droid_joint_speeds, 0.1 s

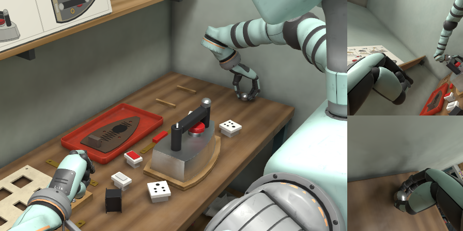R joints 88 69 -104 50 -124 119 -76, 501 -571 18, 0 0 -100, -85 -53 0, 16, tips 13 26 104, 20 55 105, 5 53 105. L joints 33 79 -35 125 14 24 47, 451 130 166, 33 -78 -53, -20 49 -85, 0, tips 18 -37 67, 15 -39 104, 5 -37 62. Torso joints 172. Base. Camera -43 596 650, 50 -72 -49, -82 -58 3

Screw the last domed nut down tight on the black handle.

[0.65, 0.35, -0.29, 0.60, -0.26, 0.38, -0.27, 0.99, 0.000, 0.000, 0.000, 0.000, 0.000, 0.000, 0.000, 0.000, 0.000, 0.00, 0.00, 0.00, 0.00, 0.00, 0.00, 0.00, 1.00, 0.000, 0.000, 0.000, 0.000, 0.000, 0.000, 0.000, 0.000, 0.000, 0.000, 0.000, 0.000, 0.00]
